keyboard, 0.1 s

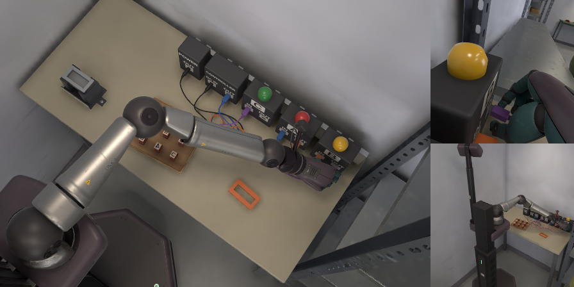R 335 1409 344, 45 87 22, 77 -25 -58, 9, tips 15 30 125, 15 65 126, 6 43 74, -10 40 66, -21 39 60. Camera 1461, 0 96 29, 100 0 0

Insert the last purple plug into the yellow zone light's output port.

> s2 x1 index 0 -1 0
